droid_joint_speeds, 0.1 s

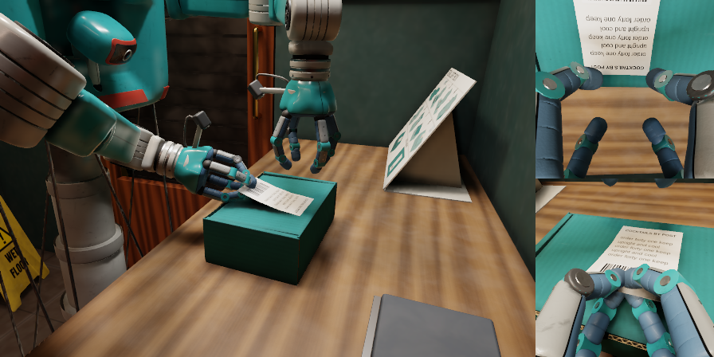R joints 67 22 -109 113 -19 -90 -105, 420 -8 102, 90 32 -30, 0 -68 -73, 0, tips 0 -6 122, 6 0 122, 0 7 122, -8 0 122. L joints 88 15 -81 60 92 -81 17, 516 2 158, 0 0 -100, -72 70 0, 48, tips 0 31 123, 31 0 123, 0 -31 123, -31 0 123. Torso joints 479. Base. Camera 676 -546 340, -36 87 -35, 92 38 1

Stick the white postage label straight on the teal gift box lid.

[-0.01, 0.00, -0.01, -0.01, -0.01, 0.00, 0.01, 1.00, 0.000, 0.000, 0.000, 0.000, 0.000, 0.000, 0.000, 0.000, 0.000, -0.011, 0.000, 0.003, -0.16, -0.17, -0.30, -0.02, -0.04, 0.34, 0.13, 0.61, 0.000, 0.000, 0.000, 0.000, 0.000, 0.000, 0.000, 0.000, 0.000, 0.000, 0.000, 0.000, 0.004, 0.000, 0.000, 0.00]
